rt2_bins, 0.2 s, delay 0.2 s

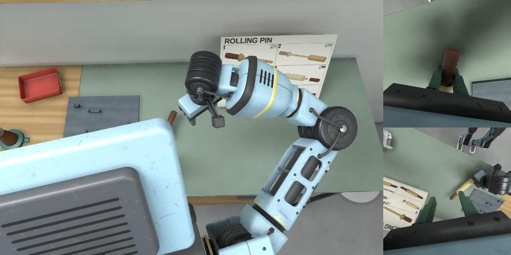R 378 -267 377, 0 -1 -100, -35 94 -1, 52. L 383 -77 29, 11 -10 -99, 63 77 -1, 24. Base. Camera 75 -150 1097, 35 -10 -93, -28 -96 0

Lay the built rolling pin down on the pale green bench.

0 128 128 128 128 128 128 134 127 127 123 133 135 128 255 128 128 128
